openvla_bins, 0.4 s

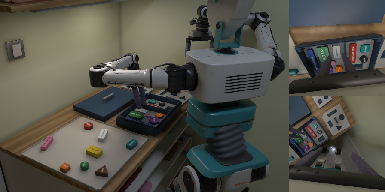R 293 -187 1424, -2 91 42, 94 -12 31, 128. L -14 47 1445, 20 93 31, 45 -37 81, 44. Base. Camera 1523, 2 -91 -42

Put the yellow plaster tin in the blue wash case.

128 128 128 128 128 128 255 105 130 82 126 82 117 88 128 128 128
